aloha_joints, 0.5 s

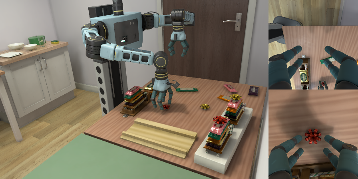R joints 86 35 -100 75 -90 78 -57, 558 -197 26, 0 0 -100, 12 -99 0, 52, tips 19 -34 132, 19 34 131, -19 34 131, -19 -33 131. L joints 85 46 -74 118 -87 102 86, 403 141 170, 0 -1 -100, 97 24 0, 53, tips 19 34 131, 19 -35 131, -19 -35 131, -19 34 131. Torso joints 642. Base. Camera 1193 -928 544, -69 60 -41, 68 72 -8
[1.492, 0.804, -1.288, 2.060, -1.517, 1.789, 1.499, 0.47, 0.019, 0.034, 0.131, 0.019, -0.035, 0.131, -0.019, -0.035, 0.131, -0.019, 0.034, 0.131, 1.507, 0.605, -1.737, 1.306, -1.568, 1.355, -0.988, 0.46, 0.019, -0.034, 0.132, 0.019, 0.034, 0.131, -0.019, 0.034, 0.131, -0.019, -0.033, 0.131, 0.642, 0.000, 0.000, 0.000]

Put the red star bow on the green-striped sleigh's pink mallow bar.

[1.492, 0.804, -1.288, 2.060, -1.517, 1.789, 1.500, 0.48, 0.019, 0.034, 0.131, 0.019, -0.035, 0.131, -0.019, -0.035, 0.131, -0.019, 0.035, 0.131, 1.492, 0.601, -1.742, 1.297, -1.575, 1.338, -0.990, 0.43, 0.019, -0.028, 0.132, 0.019, 0.028, 0.131, -0.019, 0.028, 0.131, -0.019, -0.028, 0.131, 0.642, 0.000, 0.000, 0.000]
